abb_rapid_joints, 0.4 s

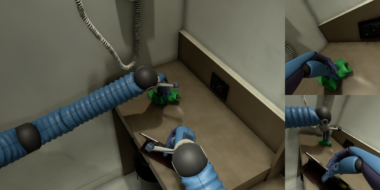R joints 10 56 -7 138 43 -72 58, 555 -298 87, 18 37 -91, 98 -11 15, 20, tips 15 16 145, 22 50 142, 5 51 142, -10 50 138. L joints 57 -1 -54 79 13 -85 71, 832 -218 28, 8 -25 -97, -98 -20 -3, 1, tips 11 -36 144, 23 -49 142, 6 -54 143, -10 -43 137. Torso joints 358. Camera 52 -406 846, 66 25 -71, 31 -95 -5
T_ROB_R: MoveAbsJ [10.2,55.6,-6.6,138.4,43.3,-71.5,58.1], vmax, fine, tool0;
T_ROB_R: g_MoveTo 19.5;
T_ROB_R: Set_thumb [14.6,16.3,144.7];
T_ROB_R: Set_index [22.1,50.2,141.8];
T_ROB_R: Set_middle [5.3,51.5,142.5];
T_ROB_R: Set_ring [-9.9,49.5,138.0];
T_ROB_L: MoveAbsJ [57.4,-1.0,-53.6,79.5,13.1,-85.1,70.7], vmax, fine, tool0;
T_ROB_L: g_MoveTo 1.1;
T_ROB_L: Set_thumb [11.0,-35.7,143.7];
T_ROB_L: Set_index [23.2,-49.4,141.9];
T_ROB_L: Set_middle [6.3,-54.3,143.1];
T_ROB_L: Set_ring [-10.1,-43.3,136.7];
Set_torso [357.5];

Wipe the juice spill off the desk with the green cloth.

T_ROB_R: MoveAbsJ [10.3,55.6,-6.7,138.3,43.6,-71.6,58.1], vmax, fine, tool0;
T_ROB_R: g_MoveTo 4.9;
T_ROB_R: Set_thumb [13.2,25.4,145.1];
T_ROB_R: Set_index [21.5,46.3,140.3];
T_ROB_R: Set_middle [5.2,46.4,140.3];
T_ROB_R: Set_ring [-9.7,46.9,136.8];
T_ROB_L: MoveAbsJ [56.5,-0.3,-53.6,81.7,12.8,-86.0,71.0], vmax, fine, tool0;
T_ROB_L: g_MoveTo 0.0;
T_ROB_L: Set_thumb [19.2,-81.5,131.1];
T_ROB_L: Set_index [18.2,-27.3,129.7];
T_ROB_L: Set_middle [5.6,-36.6,135.1];
T_ROB_L: Set_ring [-9.7,-39.1,134.6];
